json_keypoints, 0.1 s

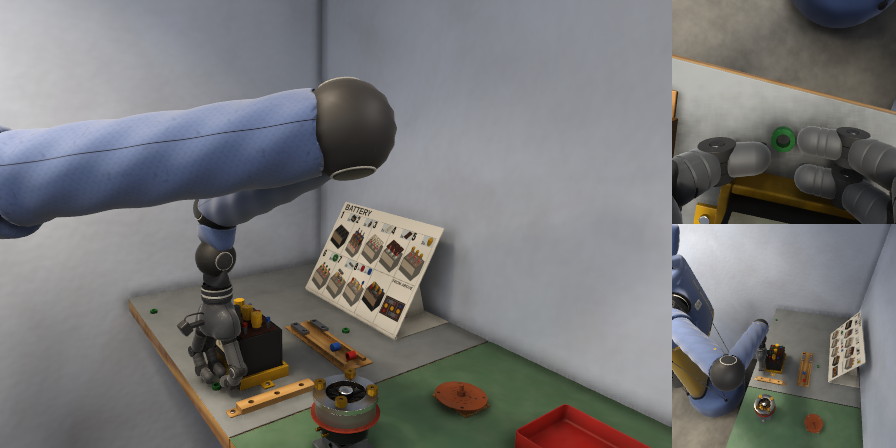R 516 -284 11, -1 0 -100, 10 99 0, 17, tips 0 -21 159, 15 19 160, -15 19 160. Base. Camera -53 -1042 558, 76 61 -23, 63 -78 1
{"arm": {"points": [517.3, -284.0, 130.6, 513.7, -303.1, 10.7, 517.6, -265.8, 10.6], "thumb": [0.0, -21.2, 158.8], "index": [15.2, 18.6, 160.3], "middle": [-15.2, 19.1, 160.3]}, "base": [0.0, 0.0, 0.000]}

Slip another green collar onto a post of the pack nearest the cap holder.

{"arm": {"points": [516.4, -284.3, 127.9, 513.6, -299.6, 8.0, 516.8, -269.4, 7.9], "thumb": [0.0, -17.7, 158.8], "index": [15.2, 13.6, 160.3], "middle": [-15.2, 14.1, 160.3]}}
